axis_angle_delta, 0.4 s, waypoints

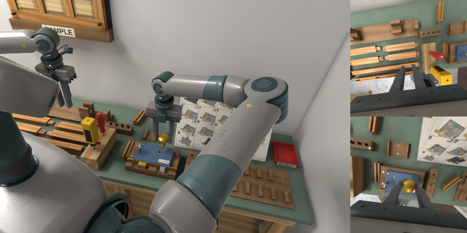R 544 -2 134, 0 0 -100, 28 -96 0, 47. L 426 386 231, -1 0 -100, 28 -96 0, 24. Base. Camera -41 -332 805, 69 34 -64, 47 -88 5

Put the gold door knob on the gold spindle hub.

right position: -0.9 1.3 -1.0; rotation: 0.88 0.46 0.12 0.3; gripper: 3.9
left position: 0.0 0.0 0.0
base: 0.0 0.0 0.0
